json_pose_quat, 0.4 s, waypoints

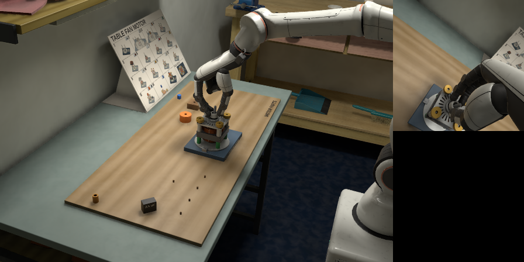R 601 -42 142, -12 0 -99, 99 -2 -12, 14, tips 21 48 176, 34 83 178, 8 84 177, -14 61 80, -31 59 73. Base. Camera 213 1103 766, 31 -81 -50, -92 -38 4
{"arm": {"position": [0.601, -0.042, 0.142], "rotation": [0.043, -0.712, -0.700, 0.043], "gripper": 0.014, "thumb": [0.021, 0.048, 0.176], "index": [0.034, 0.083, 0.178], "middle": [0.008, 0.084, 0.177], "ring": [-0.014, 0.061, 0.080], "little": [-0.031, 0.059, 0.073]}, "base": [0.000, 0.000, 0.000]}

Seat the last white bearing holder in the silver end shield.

{"arm": {"position": [0.603, -0.042, 0.136], "rotation": [0.033, -0.713, -0.699, 0.036], "gripper": 0.000, "thumb": [0.022, 0.059, 0.173], "index": [0.032, 0.077, 0.176], "middle": [0.008, 0.079, 0.175], "ring": [-0.014, 0.061, 0.079], "little": [-0.030, 0.059, 0.073]}}
